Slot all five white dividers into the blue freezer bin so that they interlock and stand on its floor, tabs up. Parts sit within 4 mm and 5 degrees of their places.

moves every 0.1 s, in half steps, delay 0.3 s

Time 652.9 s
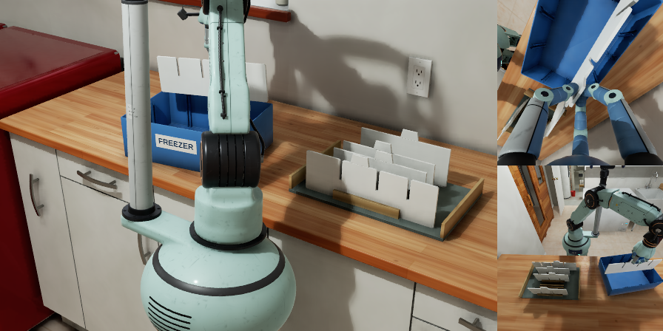C527 R472645711496600497544505590001t500489647i505505645m494504646e484582626

R493502504
R495502503
R495502503
hold
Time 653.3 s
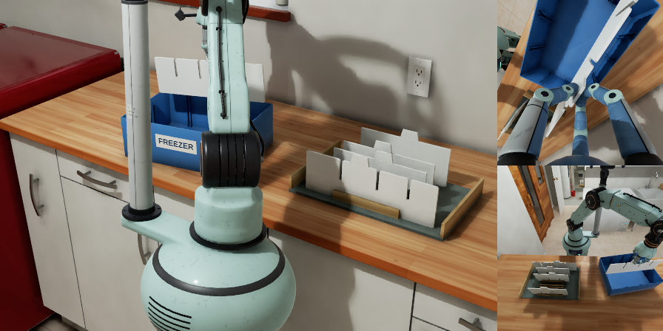C527 R470646712496600497544505590001t500489647i505505645m494505646e483583628

hold
hold
hold
hold
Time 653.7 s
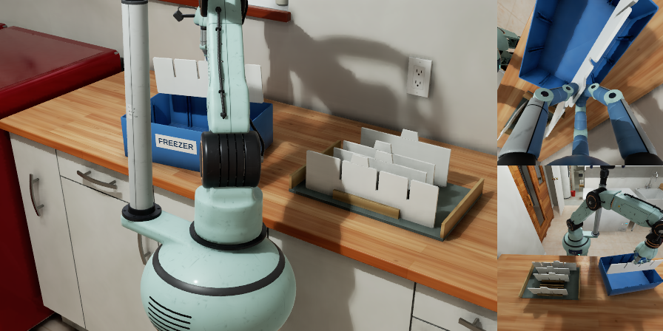C527 R469646713496600497544505590001t500489647i505505645m494504646e482583628

R499502498500498500500
R495504496
R493506495
R493504495501500502500
R494504497501498502500
R494506497
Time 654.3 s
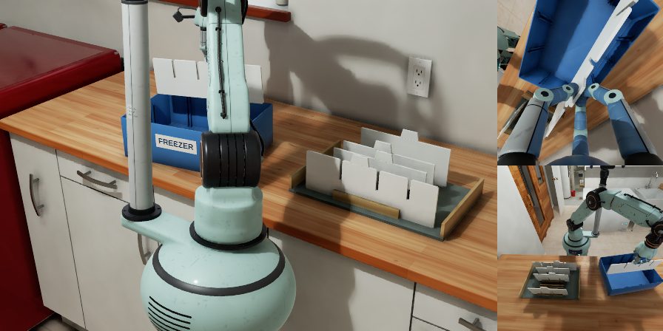C527 R469647712496600497543505590001t500489647i505505645m494505646e482583628

R493506495
R493506495
R496512497501500502500
R498518501
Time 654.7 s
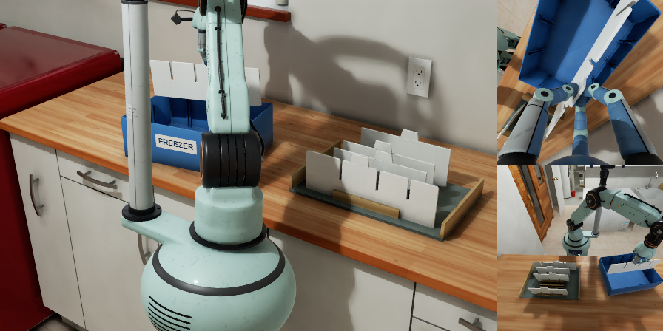C527 R468648712495600497542504591001t500489647i505505645m494505646e482582627

R496516502
R492514502
R489510506
R489510506
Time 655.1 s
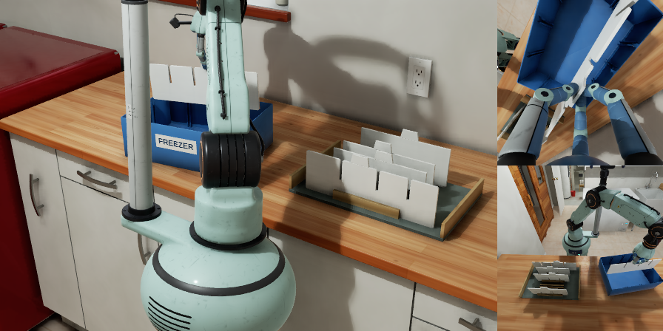C527 R466650711495600498542504591001t500489647i505505645m494505646e482582627

R493512504
R498516501
R504522498
R505526497501500502500
